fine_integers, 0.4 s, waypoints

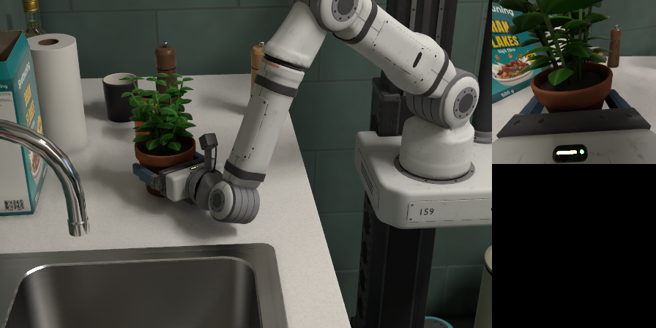R 143 -558 52, -82 -57 -5, -57 82 -3, 101. Camera 1433 -475 703, -89 5 -46, 6 100 -1
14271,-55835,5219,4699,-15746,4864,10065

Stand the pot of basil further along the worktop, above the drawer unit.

13205,-54712,6831,4340,-15838,4487,9268
